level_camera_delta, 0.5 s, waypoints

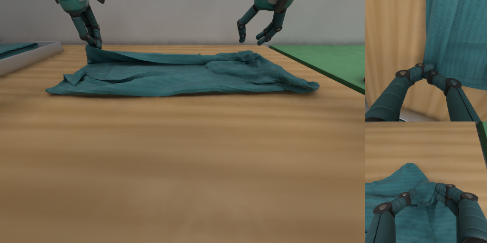R 221 77 485, 1 86 52, 100 -1 0, 38, tips 0 -28 146, 12 27 146, -12 27 147. L -284 95 482, -3 97 23, 10 23 -97, 0, tips 0 -1 143, 12 8 142, -12 -11 145. Base. Head 0 42. Camera 160, 0 67 74, 100 0 0

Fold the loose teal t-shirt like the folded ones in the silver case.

R475500543491502496501t500500500i500500500m500500500 L497496536513504501500t500476483i500513492m500520491 B500500500
